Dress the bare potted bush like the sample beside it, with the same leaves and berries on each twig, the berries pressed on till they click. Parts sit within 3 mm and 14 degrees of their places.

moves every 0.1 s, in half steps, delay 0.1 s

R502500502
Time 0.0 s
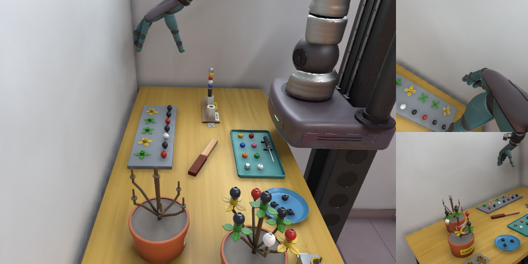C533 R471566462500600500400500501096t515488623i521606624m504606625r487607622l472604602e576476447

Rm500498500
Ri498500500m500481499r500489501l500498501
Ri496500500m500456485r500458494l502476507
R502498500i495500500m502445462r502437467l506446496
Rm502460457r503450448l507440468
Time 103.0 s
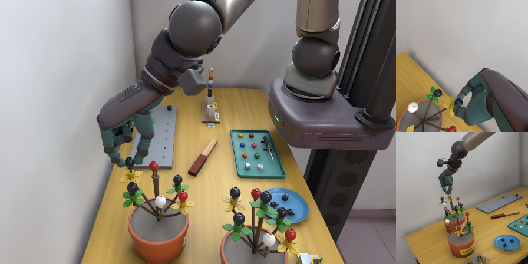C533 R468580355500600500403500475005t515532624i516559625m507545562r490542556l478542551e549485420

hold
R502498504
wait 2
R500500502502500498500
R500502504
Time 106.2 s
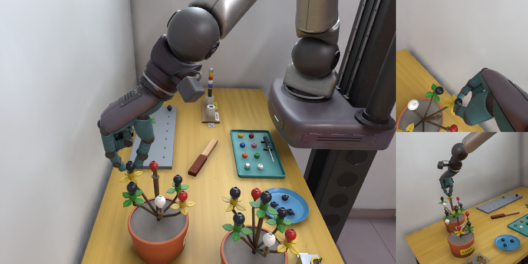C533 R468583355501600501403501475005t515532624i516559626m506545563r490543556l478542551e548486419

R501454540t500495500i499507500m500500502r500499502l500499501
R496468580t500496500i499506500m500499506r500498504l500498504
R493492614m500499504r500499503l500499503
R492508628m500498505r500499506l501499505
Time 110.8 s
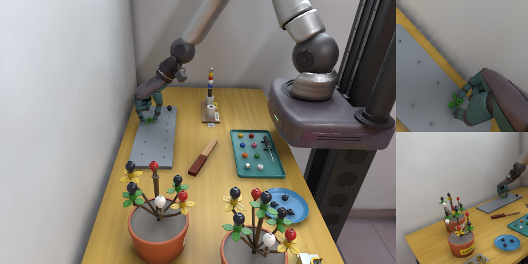C533 R460624465500600500404500473010t515530625i515565626m506543574r490540566l479539559e533500492

Rt500506500i501493500
Rt500506500i501492500
Rt500501499i501491499
Rt500504499
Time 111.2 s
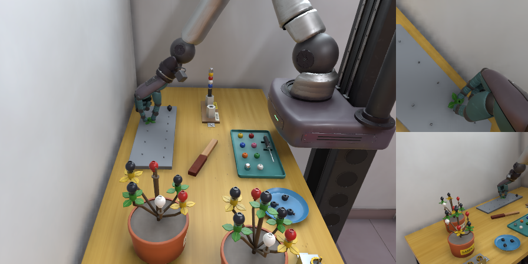C533 R460624465500600500404500473002t515534625i515560627m506543574r490540566l479539559e533500492

Rt501509497i502490496m500500499r500500499
Rt502515495i503485494m500500497r500500497l501500498
Rt502518494i503483493
R502494502m500500497r500500497l501500497
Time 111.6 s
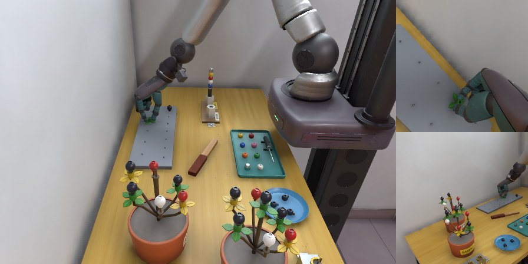C533 R460624465500600500404500473001t515534625i516557626m506543572r490540564l479539558e533500492

R502486500m500500497r500500497
R502468498m500500497l501500497
R502448492m500500497r500500497
R505432474
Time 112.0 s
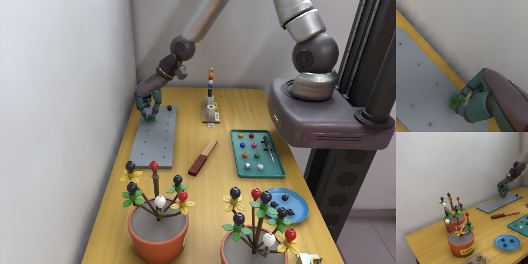C533 R460621465500600500404500473001t515535625i516557626m506544569r490540561l479539555e535499491

R509420448m500500497r500501497l500500498
R514418420
R519422400m500500497r500501498l500501498
R521430391
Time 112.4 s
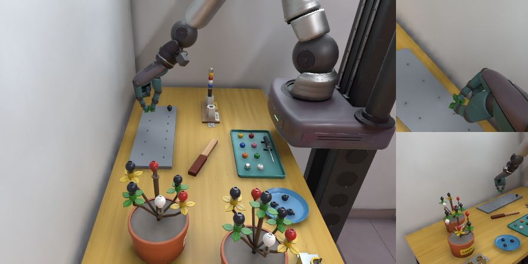C533 R461608455500600500404500473001t514535625i516557626m506544566r490541558l479539553e541490482

R521434387m500501498r500501498l500501499
R521440385
R521442383
R523446381498502500500r499502499l500501500e547478409
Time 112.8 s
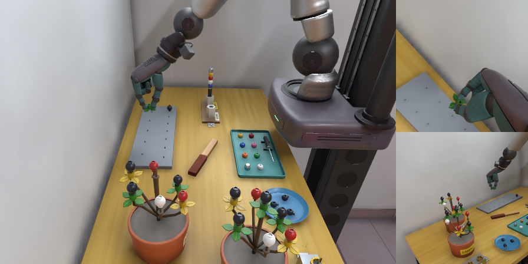C533 R465597436500600500404500473001t514535625i516557626m506545563r490542556l479540551e548481462

R524446379e546484425
R524450379e542490439
R524452377
R524456375
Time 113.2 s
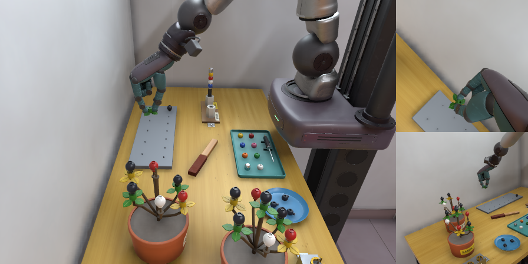C533 R468588415500600500403500474001t514535625i516557626m506545563r490543556l478541551e556478448

R524456375
R524458375
R524460375
R524464375
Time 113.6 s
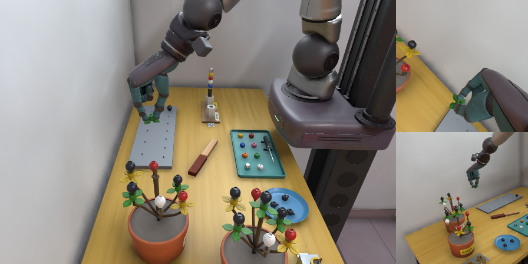C533 R472581393500600500403500474001t514535625i516557626m506545563r490543556l478541551e560478441

R524466375
R524468377500502500500
R524470377
R523476381
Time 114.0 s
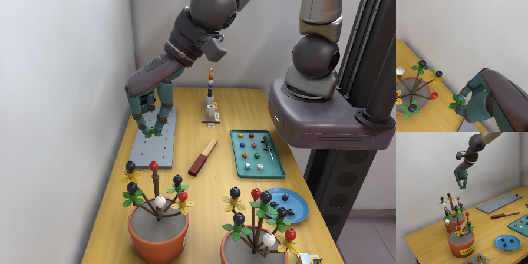C533 R475575371500600500403500474001t514535625i516557626m506545563r490543556l478541551e558479435

R523484389
R518502414
R511522450
R507530480
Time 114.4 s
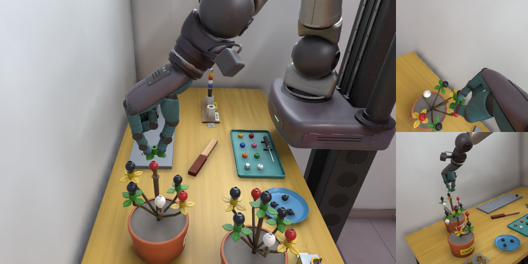C533 R479574353500600500403500475001t514535625i516557626m506545563r490543556l478541551e555482426

R502522496
hold
hold
hold
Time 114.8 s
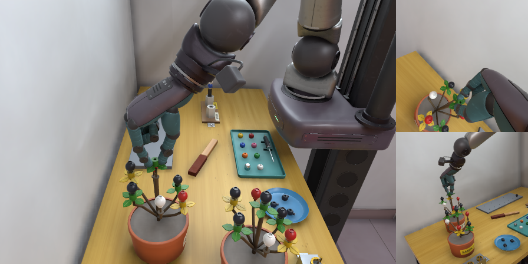C533 R479577352500600500403500475001t514535625i516557626m506545563r490543556l478541551e554483423

hold
hold
hold
R502496504
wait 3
R504500500496500502500
R506500498492500502500
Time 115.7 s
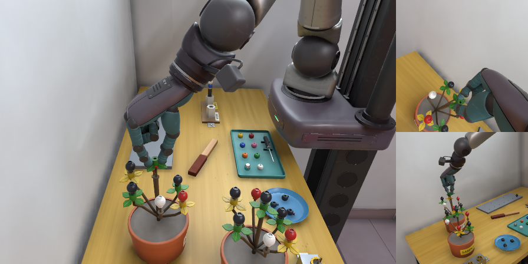C533 R479577352500600500403500475001t514535625i516557626m506545563r490543556l478541551e554483423

R506502498
R502502500496500502500
R502506502
R502508502
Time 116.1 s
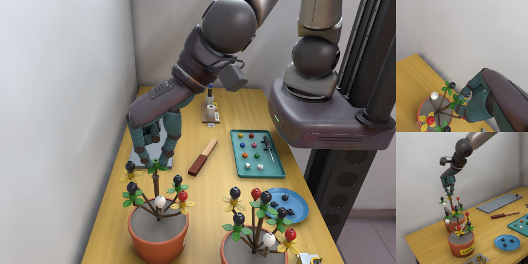C533 R479578351499600497403498475001t514535625i516557626m506545563r490543556l478541551e554483423

R502514502
R502520502
R502522502
R502518502
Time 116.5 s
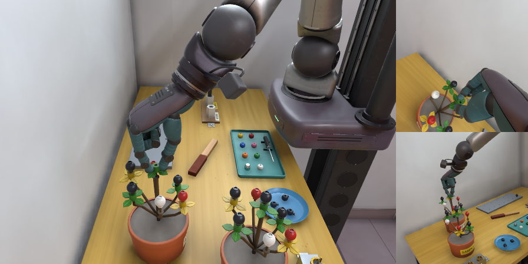C533 R479581351499600497403498475001t514535625i516557626m506545563r490543556l478541551e554483422

R502510502
hold
R502500502
hold
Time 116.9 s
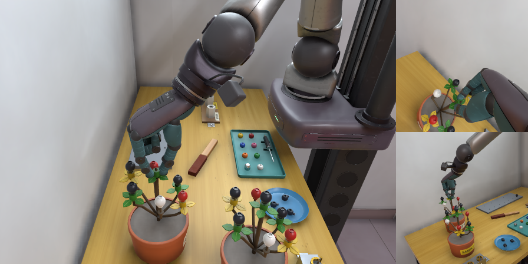C533 R479583351499600497403498475001t514535625i516557626m506545563r490543556l478541551e554484421

hold
R502500502t502515495i502486494r500500501
R502496502t502505498i501496498m500498503r500499502l501499502
R502478502t501495499i499507499m500499509r500499505l501498506
R502458508t501491500i499510500m500499506r500498505l501498507
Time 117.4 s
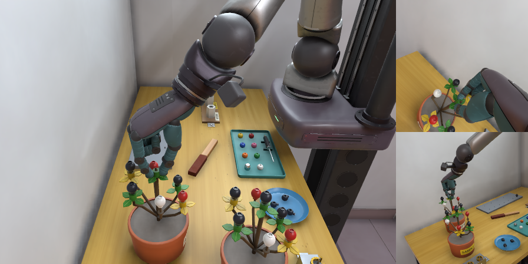C533 R479583351499600497403498475001t514535624i516558626m506544565r490542557l479540552e554484421

R499454538500502500500t501490500i499511500m500500504
R500464576500504500500t500494500i499506500m500500502r500500502l500500503
R499486608500506500500t500498500i500502500r500500502
R498500626500508500500m500500502r500500502
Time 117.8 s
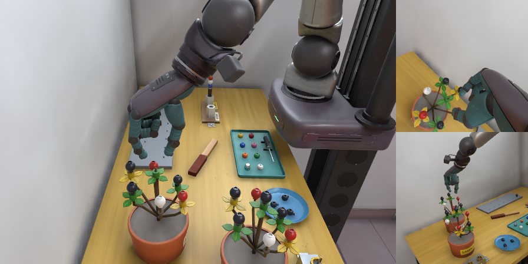C533 R479576359499600497403498476016t515525624i515568625m507543572r490541563l479539559e556481426

R498512632502508500500m500500502r500500502
R496516634502510500500t500501500r500500502
R496520634502510500500
R498522634500510498500i500499500r500499501
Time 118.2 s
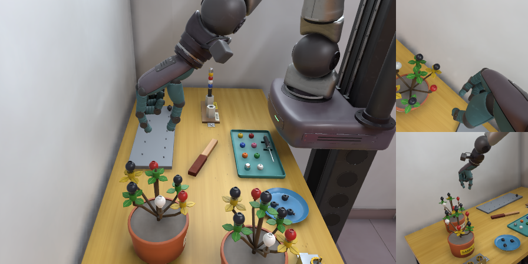C533 R478578381498600497402498481015t515526624i515569626m507543574r490541565l479539559e562478436

R498524634500510498500
R498524634502512500500
R496526632502512500500
R498526632502512500500
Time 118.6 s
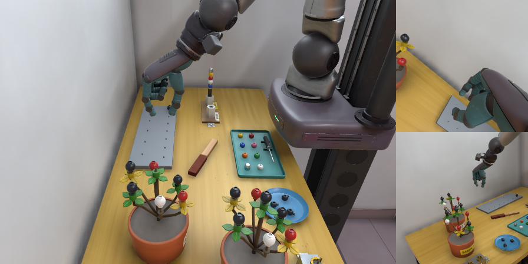C533 R477582404499600498401499488015t515526624i515568626m507543574r490540566l479539559e567477443

R498530632502512498500
R498530632502512500500
R496532632502512500500
R496532630502510500500
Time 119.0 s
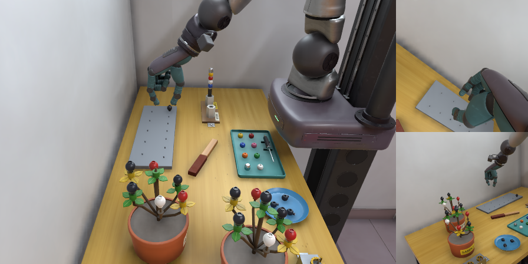C533 R477588426499600498400499495015t515526624i515568626m507543574r490540566l479539559e568476446

R497530616502510500500
R497526602502508500500
R499524590500506500500
R499526588500506500500
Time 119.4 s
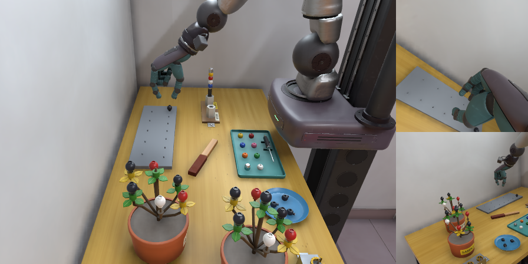C533 R476593445499600499400499500015t515526624i515568626m507543574r490540566l479539559e565477449

R499528590500506500500
R497530594502508500500
R497536602502508500500
R497544610502508500500
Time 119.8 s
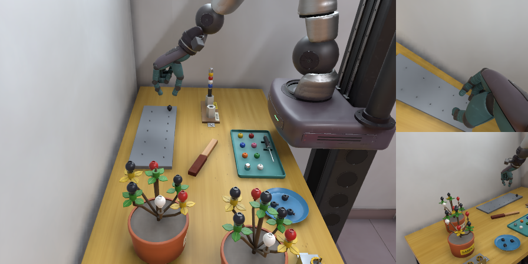C533 R475598460500600499400500504015t515526624i515568626m507543574r490540566l479539559e560478459

R499554612500508500500
R499560604500508500500
R502564580
R501562552
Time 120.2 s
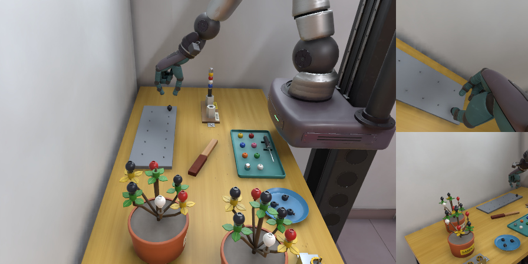C533 R475607478500600499400500508015t515526624i515568626m507543574r490540566l479539559e554483476

R501544526
R502524510
hold
hold
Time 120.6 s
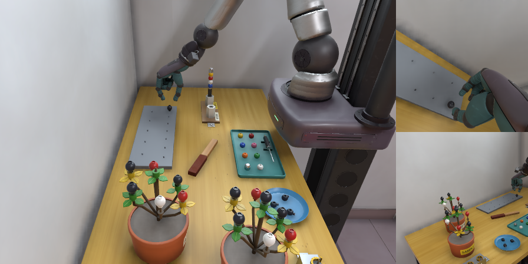C533 R475615483500600500400500509015t515526624i515568626m507543574r490540566l479539559e549488485

hold
hold
hold
R502498498
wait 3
R502518500
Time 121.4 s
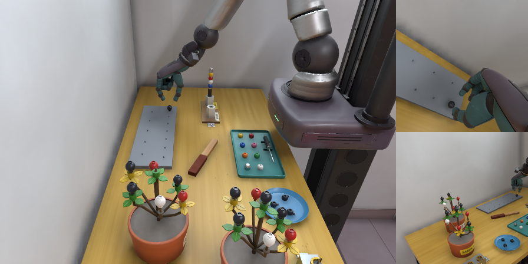C533 R475615483500600500400500509015t515526624i515568626m507543574r490540566l479539559e549488485

R502538500
R502548500
R502540500
R502524498
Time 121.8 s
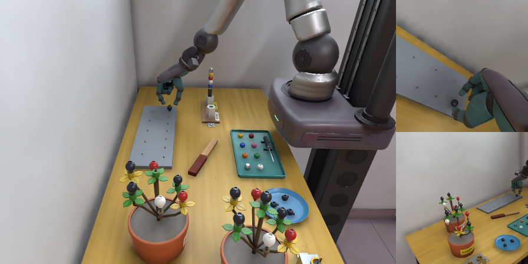C533 R475620483500600500400500509015t515526624i515568626m507543574r490540566l479539559e545491487

hold
hold
hold
Rt500504500i500495500
hold
